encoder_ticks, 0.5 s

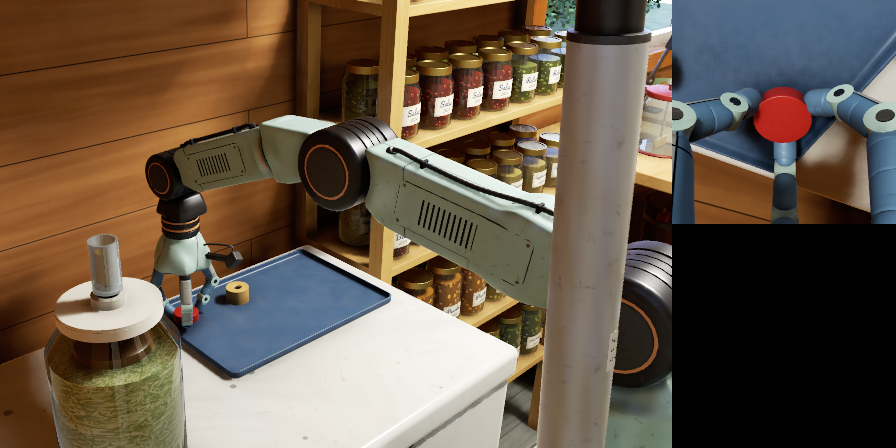R joints -7 69 39 -1 67 -83, 689 83 874, 1 0 -100, 0 100 0, 33, tips 0 -26 145, 20 12 145, -20 13 145. Torso joints 312. Base. Camera -279 697 1562, 64 -64 -42, -70 -72 3
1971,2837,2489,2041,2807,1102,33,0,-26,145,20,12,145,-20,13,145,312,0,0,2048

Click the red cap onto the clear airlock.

1931,2649,2705,2037,2779,1144,18,0,10,123,-22,-12,107,22,-13,108,312,0,0,2048
